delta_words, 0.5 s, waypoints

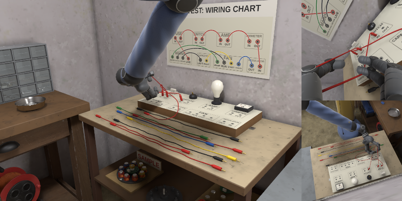R -8 358 1308, 43 39 81, 25 82 -52, 31, tips 0 -29 159, 15 25 160, -15 24 159. Base. Camera 496, -1 32 95, 100 4 0

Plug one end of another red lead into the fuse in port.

R left 8 up 4 near 2 tipaway 1 open 7t500495500i500500500m500501499 B501500500
